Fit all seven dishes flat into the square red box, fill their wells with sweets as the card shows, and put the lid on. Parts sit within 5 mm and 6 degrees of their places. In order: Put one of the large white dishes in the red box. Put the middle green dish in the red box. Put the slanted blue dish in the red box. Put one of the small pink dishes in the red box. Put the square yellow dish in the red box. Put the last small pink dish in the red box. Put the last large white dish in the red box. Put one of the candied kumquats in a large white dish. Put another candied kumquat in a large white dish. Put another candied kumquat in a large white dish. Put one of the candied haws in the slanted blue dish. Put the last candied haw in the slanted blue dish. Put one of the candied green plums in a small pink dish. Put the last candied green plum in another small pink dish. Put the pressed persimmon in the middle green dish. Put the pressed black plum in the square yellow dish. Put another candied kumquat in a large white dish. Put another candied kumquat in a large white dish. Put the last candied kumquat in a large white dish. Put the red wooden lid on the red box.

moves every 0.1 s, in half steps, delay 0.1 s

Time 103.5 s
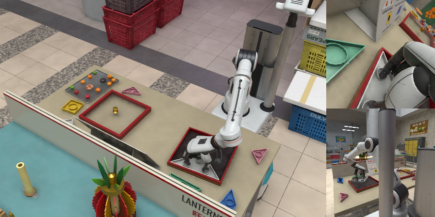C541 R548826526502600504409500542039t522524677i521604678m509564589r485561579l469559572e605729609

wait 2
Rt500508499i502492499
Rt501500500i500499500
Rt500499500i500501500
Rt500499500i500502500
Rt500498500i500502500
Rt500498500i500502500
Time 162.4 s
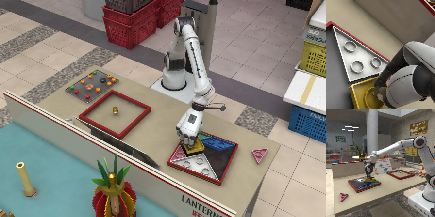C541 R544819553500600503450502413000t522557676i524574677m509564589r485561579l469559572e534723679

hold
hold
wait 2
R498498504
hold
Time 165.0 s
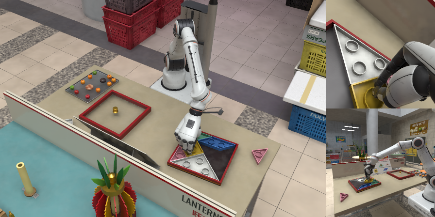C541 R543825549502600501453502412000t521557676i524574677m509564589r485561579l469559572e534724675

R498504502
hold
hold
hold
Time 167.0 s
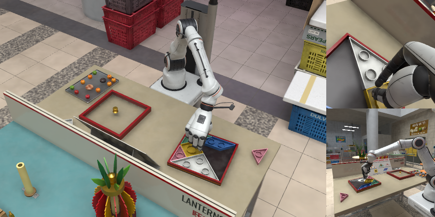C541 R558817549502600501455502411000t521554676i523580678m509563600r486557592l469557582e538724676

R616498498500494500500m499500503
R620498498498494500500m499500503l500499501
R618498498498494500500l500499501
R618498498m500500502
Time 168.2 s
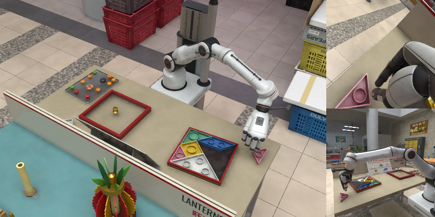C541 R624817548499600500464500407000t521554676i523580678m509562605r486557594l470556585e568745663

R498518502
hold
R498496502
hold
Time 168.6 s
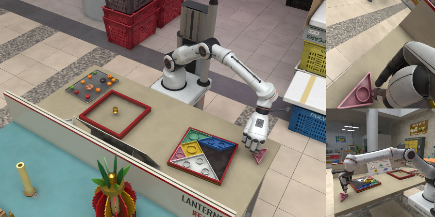C541 R624820548500600500464500407000t521554676i523580678m509562605r486557594l470556585e568746663

hold
hold
R510504498
R520510494
R524516492500502500500
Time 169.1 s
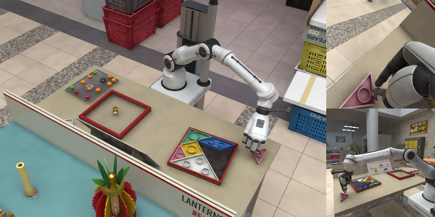C541 R625821547500600500464500407000t521554676i523580678m509562605r486557594l470556585e568747662

R522514494
R512514498
R504514500
R498516500
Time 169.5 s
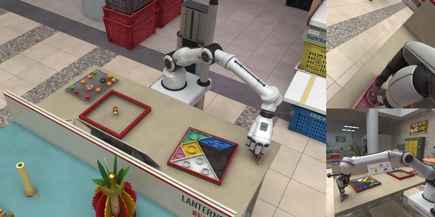C541 R629824546500600500463500407000t521554676i523580678m509562605r486557594l470556585e572753659

R498516500
R498514502
R498510502t500499501
Ri500501500
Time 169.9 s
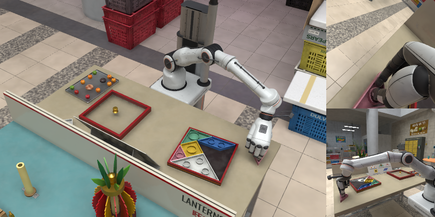C541 R629827546500600500463500407000t521554676i523579678m509562605r486557594l470556585e572753659

hold
hold
Rt500505500i500496501
hold
Rt501503500i501495500
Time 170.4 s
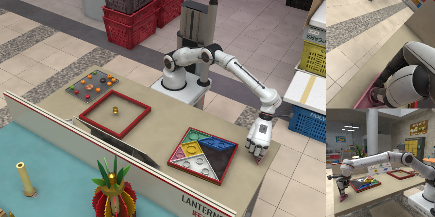C541 R629827546500600500463500407000t521555677i523578679m509562606r486557594l470556585e572753659

Rt501506498i501495498m500499499r500500499l500500499
Rt502511496i502489495m500499495r500500496l500500496
Rt502516494i502486494l501500496
Rm500500495r500500496l501501496
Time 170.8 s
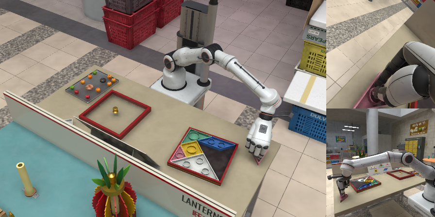C541 R629828546500600500463500407000t521557677i523575678m509562602r486557591l470556582e572753659

Ri502486495m501500495r500500496l501501496
Rr500500496
Rm500500496r500501496l500501497
R498500502t502515495m500500496r499501496l500501497
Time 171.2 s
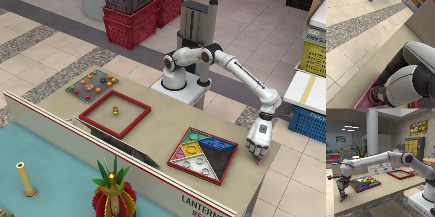C541 R629828546500600500463500407000t521557676i523575678m509562597r486557586l470557578e572753659

R498492502
R498480502m500500496r499501496l500501497
R498462502
R498452502m500501497r500502498l500501498
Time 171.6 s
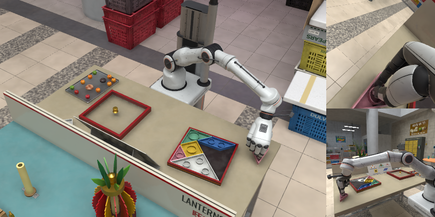C541 R629825546500600500463500407000t521558676i523575678m509562592r486558581l469559574e572753659

R500452502
R500462502m500502498r500502499
R498480502
R498496502
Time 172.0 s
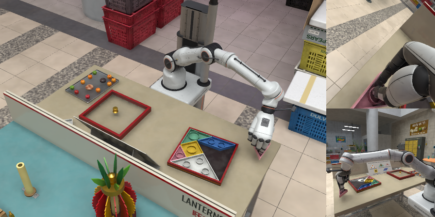C541 R629816546500600500463500407000t521558676i523575678m509564589r486560580l469559572e572752660

hold
hold
R488496504500492500500
R476494506500482500500
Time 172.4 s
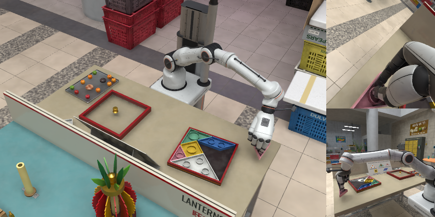C541 R629817546500600500464500407000t521558676i523575678m509564589r486560580l469559572e572752660

R458494507500468498500
R444496511498454498500
R430496513498446498500
R428496517500442496500
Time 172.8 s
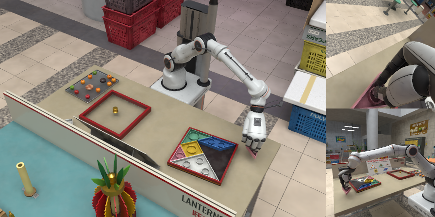C541 R619816547499600500491500400000t521558676i523575678m509564589r486560580l469559572e562740665

R432496513500446496500
R440496511500454496500
R444496511500456498500
R444498509500458498500
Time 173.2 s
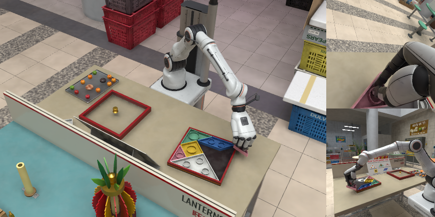C541 R606816550500600500530500404000t521558676i523575678m509564589r486560580l469559572e549730671

R446496509502458496500
R448498511502458496500
R446496509502458498500
R446498511502456498500
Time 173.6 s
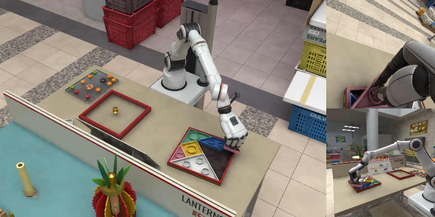C541 R595816551501600500558499419000t521558676i523575678m509564589r486560580l469559572e541728671

R442498511502454496500
R438496511502450496500
R432496511502444498500
R432500511504442498500
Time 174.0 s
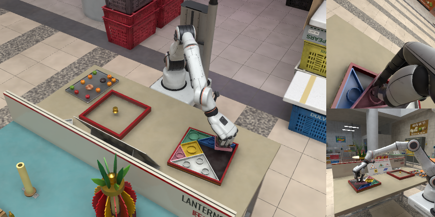C541 R582816553501600500583499445000t521558676i523575678m509564589r486560580l469559572e535729668

R436502511504446498500
R450500511504460498500
R466496509504474500500
R482504506504486500500
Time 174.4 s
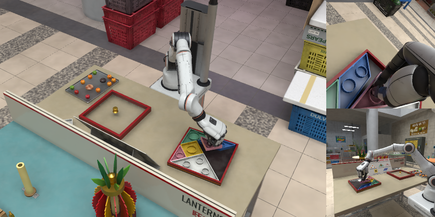C541 R570816555502600501597498477000t521558676i523575678m509564589r486560580l469559572e530735659

R496514504
R500514502
R500504502
hold
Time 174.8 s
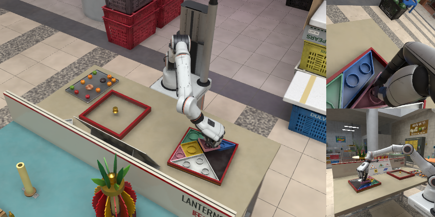C541 R569819555502600502598499481000t521558676i523575678m509564589r486560580l469559572e529737657

hold
R500498504500498500500
R502500504
R502500504502498500500
R502500504
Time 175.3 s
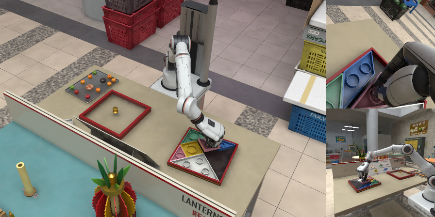C541 R569819555502600503598499482000t521558676i523575678m509564589r486560580l469559572e529737656

R502504504
R500506504500500498500
R500512504
R500516502
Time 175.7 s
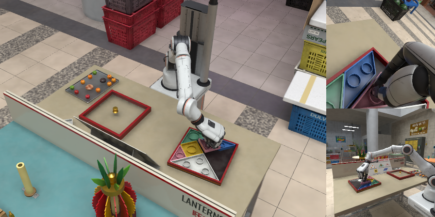C541 R569821556502600504598498482000t521558676i523575678m509564589r486560580l469559572e529738656

R500518502
R498516502
R496510506
R496504508
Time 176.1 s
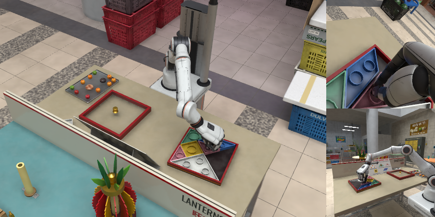C541 R569825556503600504598498482000t521558676i523575678m509564589r486560580l469559572e529739655

R494502510
R494502508
R496500506
hold
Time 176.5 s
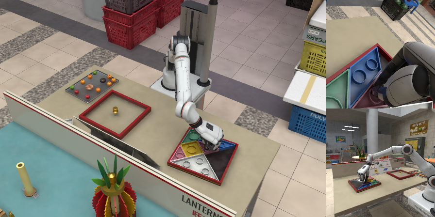C541 R568826557503600503598498482000t521558676i523575678m509564589r486560580l469559572e528738656

hold
Rt502511496i502490496
R500496502t501504499i501497499
Rt500499500i500501500
Rt500498500
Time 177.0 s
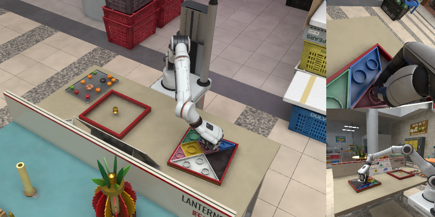C541 R568826557503600504598498482000t521557676i524576678m509564589r486560580l469559572e528738656

Rt500498500i500501500
Ri500502500
R500492504
R500482504
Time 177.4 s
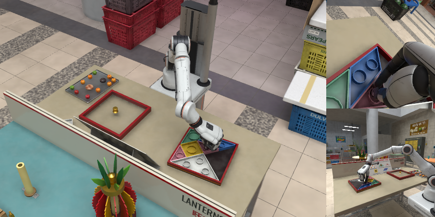C541 R568826557503600504598498482000t521555676i524578678m509564589r486560580l469559572e528738656

R500468502t500499500i499501500m500498507r500499502l501497504
R498458502m500499506r500497509l501496505
R498458502m500499510r500499507l501498507
R500466502r500499504l501499505
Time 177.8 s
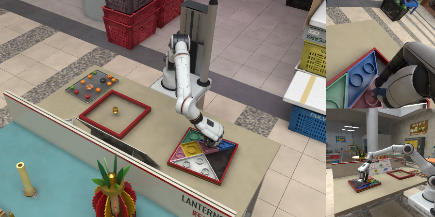C541 R568819557503600503598498482000t521554676i523579678m509563595r486558586l469556577e528737657

R500482502m499501505r500500503
Rm499500503r500500503l500500503
Rm500500503r500500503
Rm500500503r500500503l500500503
